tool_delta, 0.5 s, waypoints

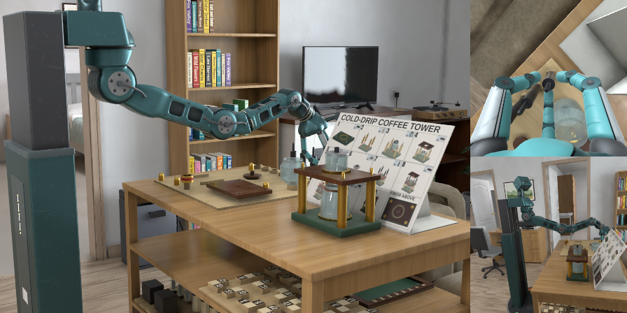R 290 346 1885, 34 94 2, -62 24 -75, 31, tips 0 -24 153, 21 12 153, -21 12 153. Base. Camera 1273, 0 18 98, 100 1 0

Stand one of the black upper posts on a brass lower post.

R499501505499499500471t500523491i474485487m526485487
